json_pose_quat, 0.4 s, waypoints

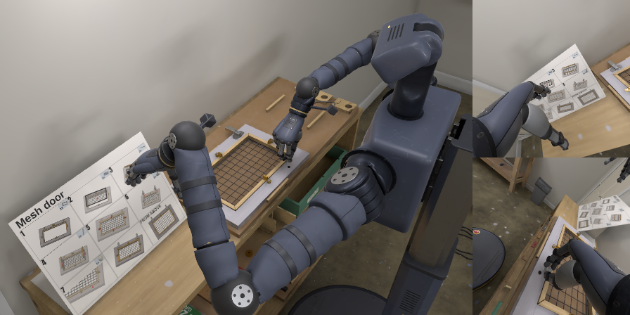R 371 -109 945, -1 0 -100, 11 99 0, 6, tips 14 36 124, 24 55 126, 6 58 125, -11 43 56, -22 42 51. L 482 374 1168, 0 0 -100, -100 0 0, 96, tips 15 12 123, 21 -106 124, 4 -106 125, -13 -107 122, -28 -104 102. Base. Camera -81 951 1954, 39 -64 -66, -85 -52 0
{"right": {"position": [0.371, -0.109, 0.945], "rotation": [0.004, -0.056, -0.998, 0.002], "gripper": 0.006, "thumb": [0.014, 0.036, 0.124], "index": [0.024, 0.055, 0.126], "middle": [0.006, 0.058, 0.125], "ring": [-0.011, 0.043, 0.056], "little": [-0.022, 0.042, 0.051]}, "left": {"position": [0.482, 0.374, 1.168], "rotation": [0.001, 0.708, -0.707, 0.000], "gripper": 0.096, "thumb": [0.015, 0.012, 0.123], "index": [0.021, -0.106, 0.124], "middle": [0.004, -0.106, 0.125], "ring": [-0.013, -0.107, 0.122], "little": [-0.028, -0.104, 0.102]}, "base": [0.000, 0.000, 0.000]}

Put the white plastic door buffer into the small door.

{"right": {"position": [0.370, -0.109, 0.942], "rotation": [0.000, -0.053, -0.999, 0.000], "gripper": 0.000, "thumb": [0.016, 0.051, 0.118], "index": [0.022, 0.045, 0.122], "middle": [0.006, 0.051, 0.122]}, "left": {"position": [0.481, 0.374, 1.168]}}
